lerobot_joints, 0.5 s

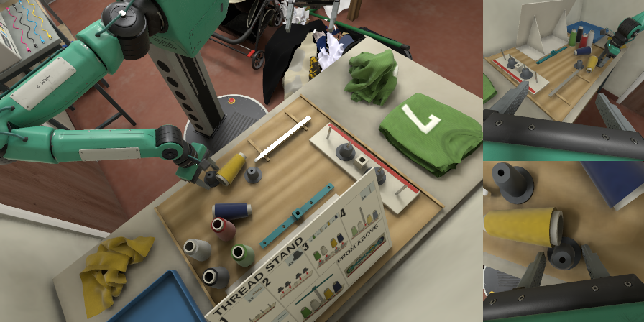R joints 62 100 -92 137 -120 53 40, 353 -433 32, 28 5 -96, 12 -99 -1, 59. L joints 33 30 -24 131 -103 72 -16, 471 40 253, 22 -88 -41, -97 -21 -7, 110. Torso joints 622. Camera 704 -587 769, -35 30 -89, 86 49 -17
{"right_j1.pos": 61.6, "right_j2.pos": 100.3, "right_j3.pos": -91.7, "right_j4.pos": 137.1, "right_j5.pos": -120.3, "right_j6.pos": 52.6, "right_j7.pos": 39.7, "right_grip.pos": 54, "left_j1.pos": 33.1, "left_j2.pos": 30.1, "left_j3.pos": -24.2, "left_j4.pos": 131.4, "left_j5.pos": -103.2, "left_j6.pos": 72.1, "left_j7.pos": -15.7, "left_grip.pos": 100, "t1.pos": 622.1}

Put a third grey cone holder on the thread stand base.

{"right_j1.pos": 61.6, "right_j2.pos": 100.3, "right_j3.pos": -91.7, "right_j4.pos": 137.0, "right_j5.pos": -120.2, "right_j6.pos": 52.6, "right_j7.pos": 39.6, "right_grip.pos": 21, "left_j1.pos": 33.1, "left_j2.pos": 30.1, "left_j3.pos": -24.2, "left_j4.pos": 131.4, "left_j5.pos": -103.2, "left_j6.pos": 72.1, "left_j7.pos": -15.7, "left_grip.pos": 100, "t1.pos": 622.0}
